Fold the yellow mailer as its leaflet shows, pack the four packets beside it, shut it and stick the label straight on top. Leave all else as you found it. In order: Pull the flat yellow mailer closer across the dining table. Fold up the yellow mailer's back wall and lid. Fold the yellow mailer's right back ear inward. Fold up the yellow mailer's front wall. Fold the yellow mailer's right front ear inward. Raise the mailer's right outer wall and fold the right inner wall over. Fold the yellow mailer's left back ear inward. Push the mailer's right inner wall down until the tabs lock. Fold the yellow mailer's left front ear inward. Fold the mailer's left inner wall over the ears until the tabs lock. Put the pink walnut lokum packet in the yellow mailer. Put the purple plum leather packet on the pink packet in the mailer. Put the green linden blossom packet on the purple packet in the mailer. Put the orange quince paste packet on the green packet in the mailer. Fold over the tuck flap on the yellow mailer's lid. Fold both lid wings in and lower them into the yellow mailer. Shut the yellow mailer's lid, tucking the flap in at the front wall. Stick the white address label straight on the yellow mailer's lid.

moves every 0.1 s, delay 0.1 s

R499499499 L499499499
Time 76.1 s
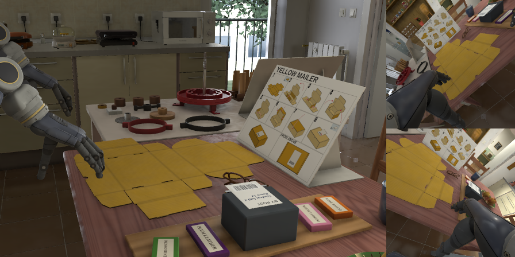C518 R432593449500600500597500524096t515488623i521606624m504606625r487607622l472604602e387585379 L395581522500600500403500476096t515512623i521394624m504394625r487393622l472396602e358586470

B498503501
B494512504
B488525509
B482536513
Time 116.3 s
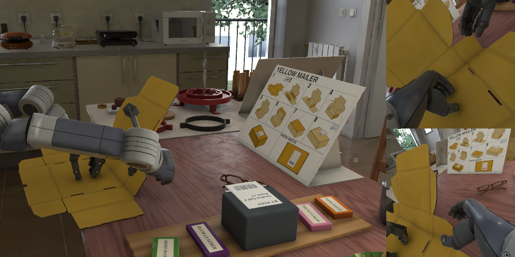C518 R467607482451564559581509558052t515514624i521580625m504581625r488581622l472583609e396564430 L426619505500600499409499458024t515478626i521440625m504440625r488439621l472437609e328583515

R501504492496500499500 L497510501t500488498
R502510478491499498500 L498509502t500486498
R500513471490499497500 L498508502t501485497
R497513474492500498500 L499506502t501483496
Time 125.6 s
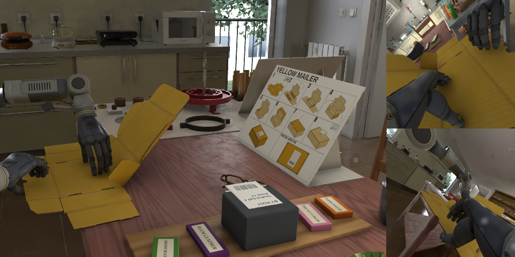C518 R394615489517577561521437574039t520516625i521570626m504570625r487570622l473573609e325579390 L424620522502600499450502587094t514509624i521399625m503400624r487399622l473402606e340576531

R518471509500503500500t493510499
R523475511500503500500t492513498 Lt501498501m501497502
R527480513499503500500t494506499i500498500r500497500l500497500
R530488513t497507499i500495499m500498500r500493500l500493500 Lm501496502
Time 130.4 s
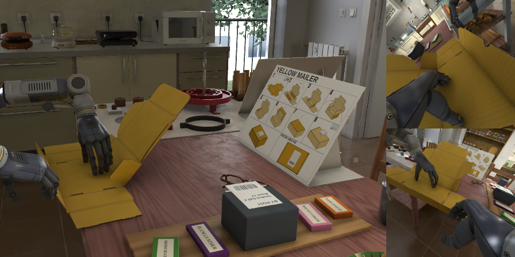C518 R410609455491593536587490548042t515516624i521576625m505571623r487578622l472580610e322581403 L424620523502600499450502586094t515508624i521399625m504398625r487399622l472402605e340576531

R530515513498504507500m499505501 Lt502497501
R528502516498503504500m500501500 Lt502496501m501496501
R524499520 Lt501495501m500497501
R517499524 Lt500495501
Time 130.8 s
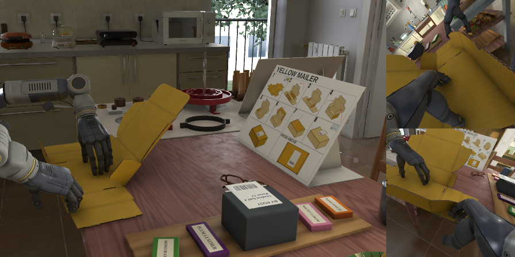C518 R421616460484593534590500543047t515516624i521577625m504579625r487578622l472580610e336585409 L424620523502600499450502587096t516508624i521399625m505396625r487399622l472402605e340576531

R509499528i501501500 Lm499498501
R500498530t500503500i500499500m500499500r500499500l500499500 Lm499499501
R492497531t501508499i500496499m500498499
R488495528t501514498i500492499m500496499r500496500l500496500 Lm499500501
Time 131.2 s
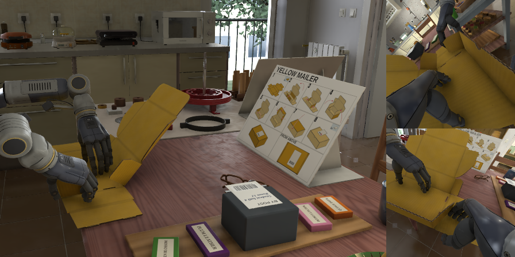C518 R424616473484593533590500543046t515517624i521577625m504578625r487578622l472580610e341586411 L424620523502600499450502587096t516508624i521399625m505396625r487399622l472401605e340576531

R487494523t501520496i500488498m500494499
R489494518t504521495i500488498m500493499r500495500l500495500 Lt500495501m499501502
R490494516t510526492i500486497m500492498
R492494512t511524493i500488498m500492499r500495500l500495500 L496511498
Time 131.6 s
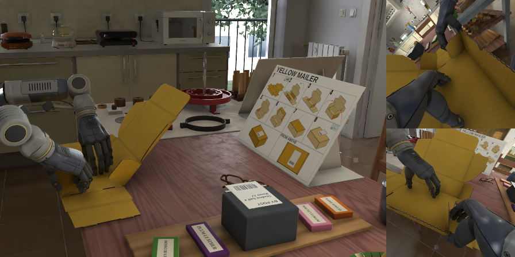C518 R419614481484593533590501543024t505529622i521566624m504571624r487574622l473575610e341586410 L425620523502600499450502587095t513509623i521399625m504400625r487399622l472401605e340576531

R493494510t511519495i500493499m500495500r500494500l500494500
R493496507t509511497i500494499m500495500 Lt503495502
R494499504t504498502i500500501m500498500r500494500l500494500 Lm499496501
R495500503t502491504i500503501m500501500 Lt504496501m500496501
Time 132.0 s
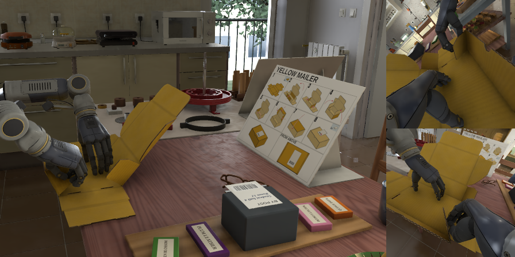C518 R416612484484593533590500544000t515549617i521557622m504564623r487567622l473569610e341586410 L424620523503600498450503587093t513508624i521399625m504400625r487399622l472401605e340576532

R495499502t501484506i500507502m500504502 Lm500495501
R496499501t500482507i500506502m500500502 Lt505496501
Rt500483506
R501501499500501500500t500483504i500503501m500500501r500503500l500503500 Lt506496501
